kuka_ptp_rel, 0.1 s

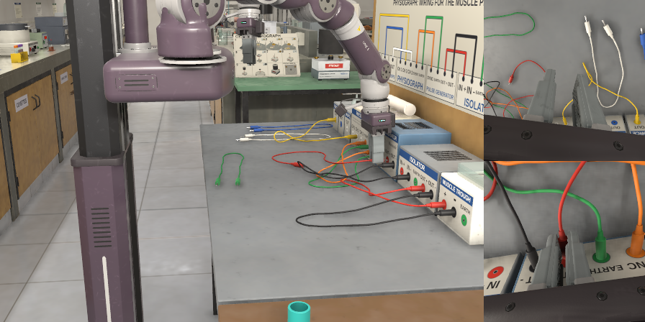R joints -31 75 17 44 -4 40 33, 529 81 830, 8 0 -100, 0 100 0, 11. L joints 60 15 30 98 6 47 -90, 240 470 1048, -1 -19 -98, 42 89 -17, 24. Torso joints 799. Base. Camera 56 -1256 1217, 9 96 -28, 100 -9 -1

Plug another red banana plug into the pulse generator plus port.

R: PTP_REL {A1 0.20, A2 0.72, A3 -0.54, A4 -0.78, A5 0.01, A6 0.32, A7 -0.20}
R: GRIP(0.0)
L: PTP_REL {A1 -0.06, A2 0.04, A3 -0.01, A4 -0.04, A5 -0.01, A6 0.02, A7 0.07}
